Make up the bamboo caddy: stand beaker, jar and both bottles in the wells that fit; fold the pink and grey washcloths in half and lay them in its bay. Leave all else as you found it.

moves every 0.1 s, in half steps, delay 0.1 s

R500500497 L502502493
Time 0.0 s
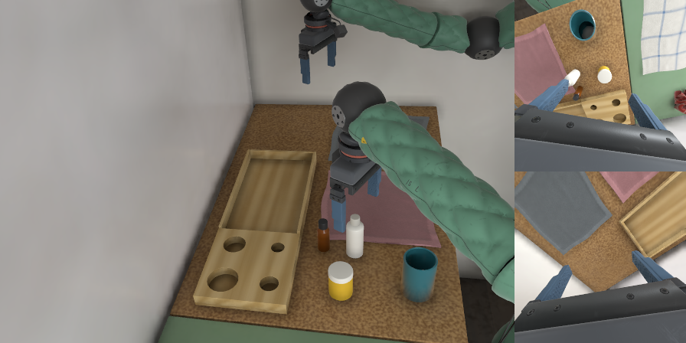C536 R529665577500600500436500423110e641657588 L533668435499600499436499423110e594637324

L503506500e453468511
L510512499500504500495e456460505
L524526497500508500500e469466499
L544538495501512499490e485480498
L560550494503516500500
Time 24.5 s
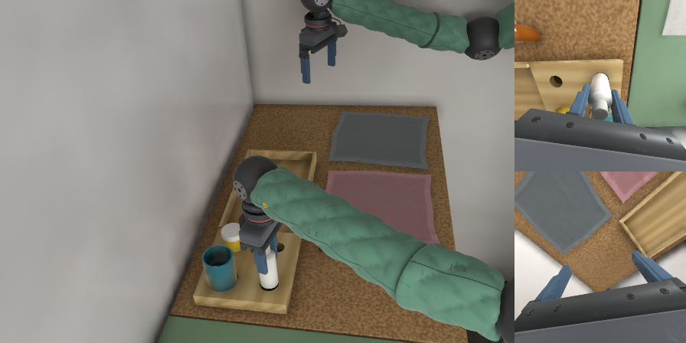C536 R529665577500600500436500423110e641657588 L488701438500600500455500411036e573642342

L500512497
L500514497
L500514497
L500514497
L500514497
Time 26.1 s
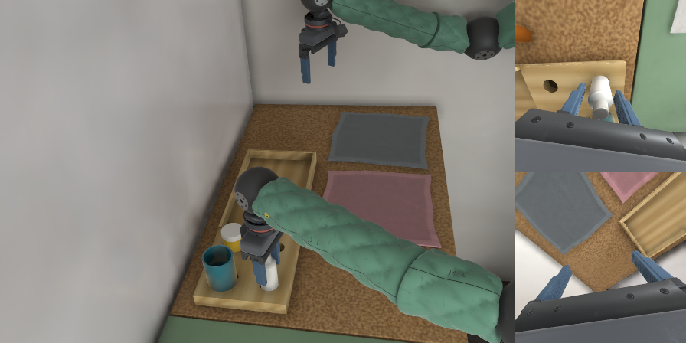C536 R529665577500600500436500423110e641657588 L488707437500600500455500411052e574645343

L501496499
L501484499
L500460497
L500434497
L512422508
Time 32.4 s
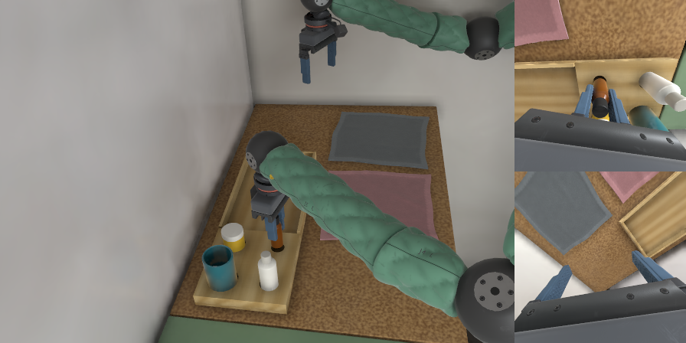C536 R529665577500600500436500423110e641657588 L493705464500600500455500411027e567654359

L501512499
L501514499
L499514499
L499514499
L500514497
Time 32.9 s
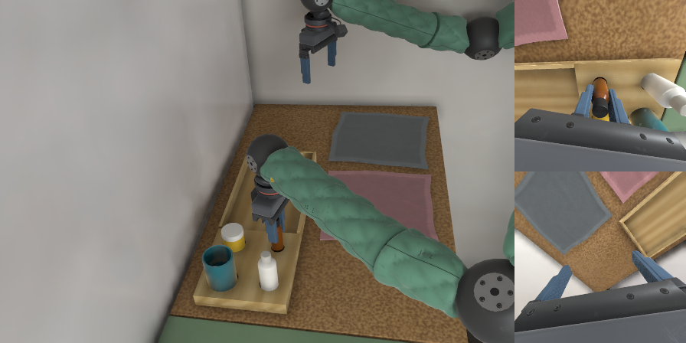C536 R529665577500600500436500423110e641657588 L493707464500600500455500411027e568655359

L501514499
L501514499
L500514497
L500514497
L500514497
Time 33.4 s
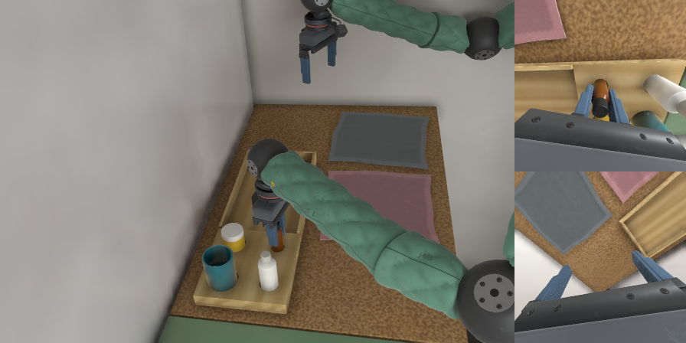C536 R529665577500600500436500423110e641657588 L493710464500600500455500411027e568656359

L500514497
L500514497
L500514497
L500510497
hold
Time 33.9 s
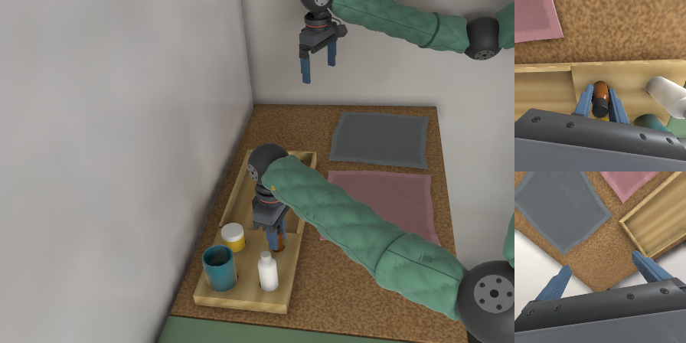C536 R529665577500600500436500423110e641657588 L493712464500600500455500411027e569657360

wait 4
L501502499
hold
hold
hold
L500504497500500500515
hold
hold
hold
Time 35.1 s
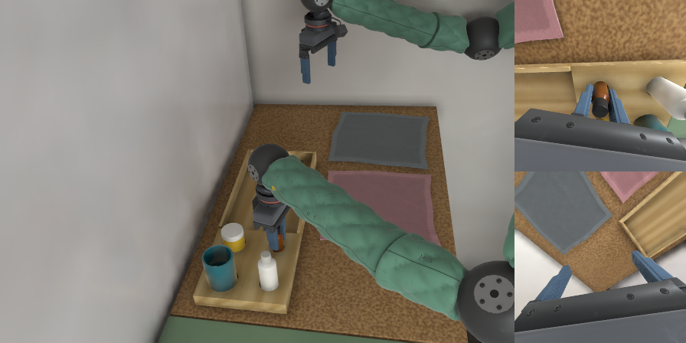C536 R529665577500600500436500423110e641657588 L493712464500600500455500411036e569657360

L501496499
L501484499
L500462497
L499434496
L508414503500500500506
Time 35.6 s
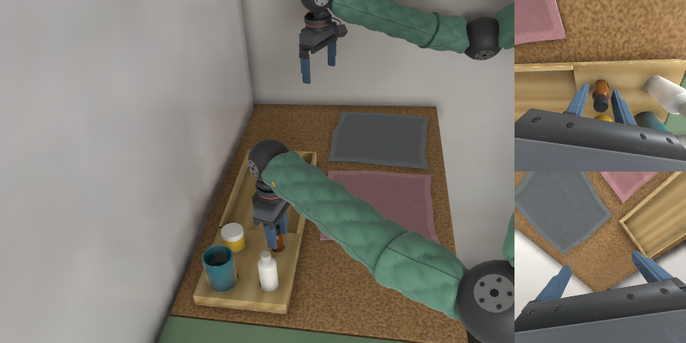C536 R529665577500600500436500423110e641657588 L493708464500600500455500411042e568656359

L526408517
L548420529501500499515
L559440538e470494533
L558460536501500499503e465486530
L542476524e469494534
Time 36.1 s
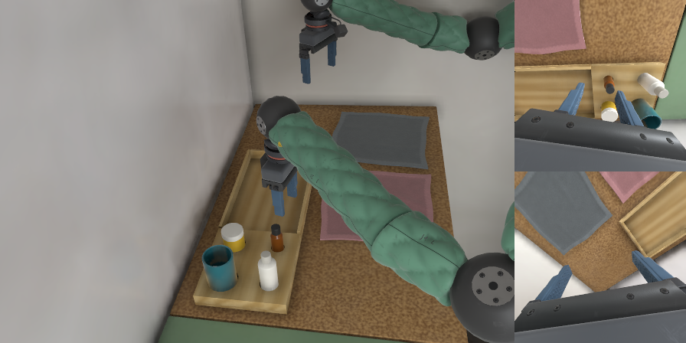C536 R529665577500600500436500423110e642657588 L502687470500600500455500411057e565650358

L524492511e477510537
L511500503
hold
hold
hold
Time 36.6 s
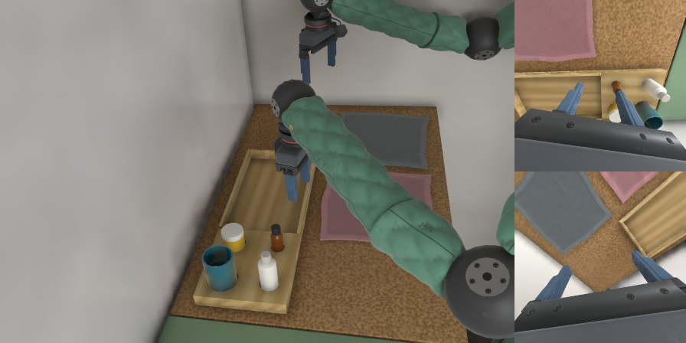C536 R529665577500600500436500423110e641657588 L507683474500600500455500411060e562647357

B498501500
B492506500
L500504494 B482512500
B472519499
B464524499
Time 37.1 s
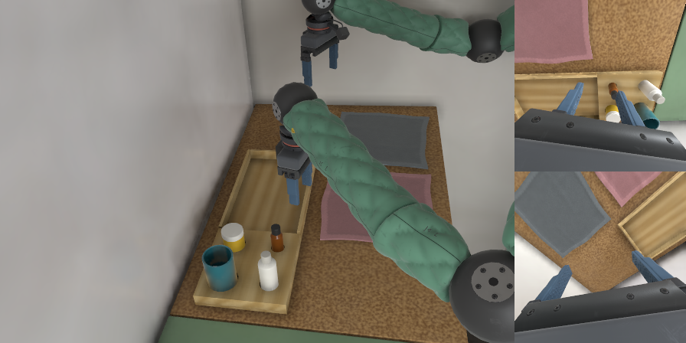C536 R530666572500600500436500423110e642657584 L509683469500600500455500411060e564646352

B456530499
B450534500
B446539497
B446543494
L526482492500500503500 B442540499
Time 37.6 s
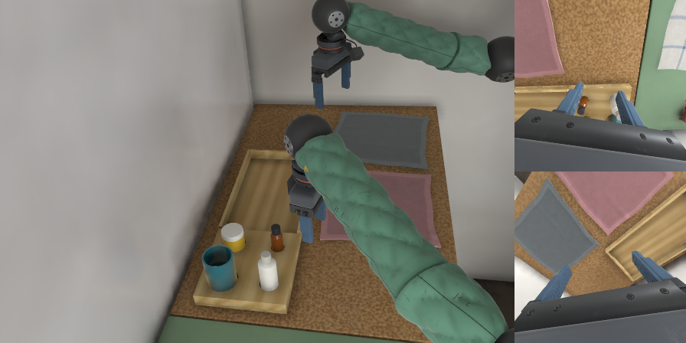C536 R536668545501600500435501424110e652658558 L514685442501600500454500411060e572645325

L514492492 B439536504
B441533505
B447532503
L493512510 B452534501
B462528498
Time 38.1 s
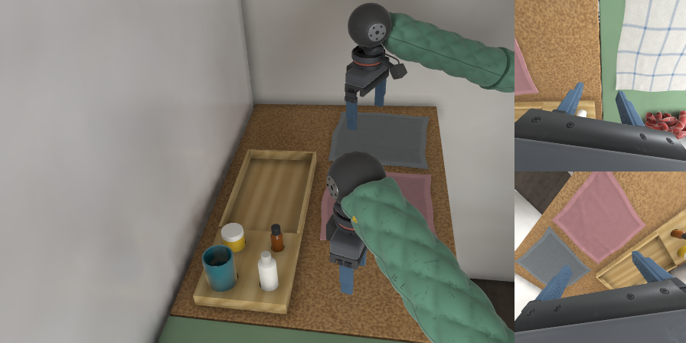C536 R550662506499600502436501423110e664659527 L528682404499600501455501411060e581646294

B472520497
B482513498
B492506499
hold
hold
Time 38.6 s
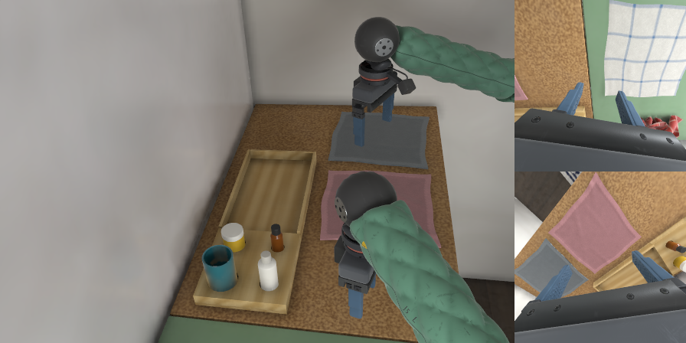C536 R552666500500600500435500424110e670659513 L530684397500600500454500411060e582650284

hold
hold
hold
hold
R506504503500496500500e490484507 L505500506500502500500
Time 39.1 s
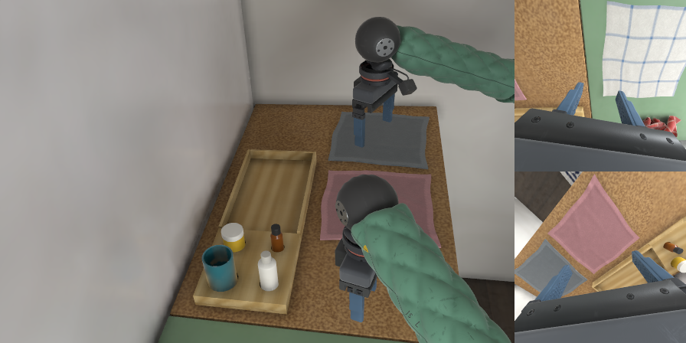C536 R552665498500600500435500424110e669659512 L530684395500600500454500411060e583649282

R506508503500490500495e494476520 L507504510500504500500
R505516509500480500500e499468534 L508508520500510500500
R507524513500470500490e504460545 L512512530500514500497
R509532516500464500500e509450557 L515518543500518500500
R509532519499460501495e509444560 L516520553500522500500
